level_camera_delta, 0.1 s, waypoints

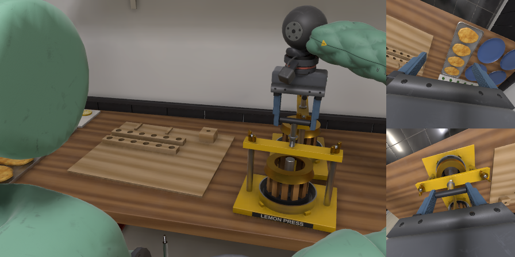R 221 354 762, 0 100 0, -94 0 34, 69. L -492 266 936, 0 100 0, -99 0 15, 110. Camera 582, -1 43 90, 100 2 0

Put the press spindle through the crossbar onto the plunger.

R500508500500499500490 L500500500
